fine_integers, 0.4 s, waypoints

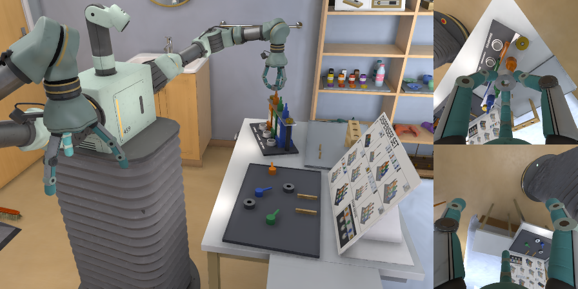R 278 -417 1176, 0 0 -100, 0 100 0, 142, tips 0 -82 147, 71 41 147, -71 41 147. L 423 615 1028, 1 -2 -100, 10 99 -2, 33, tips 0 23 146, 20 -12 146, -23 -13 146. Base. Camera 764 -868 1537, -35 81 -47, 93 38 -2
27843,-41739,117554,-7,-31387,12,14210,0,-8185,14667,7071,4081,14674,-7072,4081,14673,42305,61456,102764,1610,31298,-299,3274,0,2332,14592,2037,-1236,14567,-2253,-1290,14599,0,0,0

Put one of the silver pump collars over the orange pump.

27848,-41719,117556,-8,-31384,23,14210,0,-8180,14669,7068,4079,14675,-7068,4079,14675,42546,63135,102229,-1333,31276,-153,1799,0,1161,14094,584,-297,13790,-665,-473,13901,4,-27,-1
